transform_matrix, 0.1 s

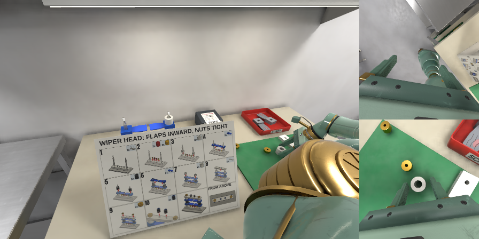R 94 -761 32, 50 11 -86, 22 -98 0, 56. L 424 303 402, 0 0 -100, 0 -100 0, 110. Base. Head -49 35. Camera 106 -66 567, 54 -61 -58, -75 -66 0
right matrix: 0.841 0.217 0.496 0.094 0.186 -0.976 0.112 -0.761 0.509 -0.001 -0.861 0.032; gripper: 0.056
left matrix: 1.000 0.001 0.000 0.424 0.001 -1.000 0.000 0.303 0.000 0.000 -1.000 0.402; gripper: 0.110
base: 0.000 0.000 0.000
head: -0.850 0.619

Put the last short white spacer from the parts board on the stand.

right matrix: 0.842 0.216 0.494 0.094 0.186 -0.976 0.110 -0.760 0.506 0.000 -0.863 0.030
head: -0.848 0.620
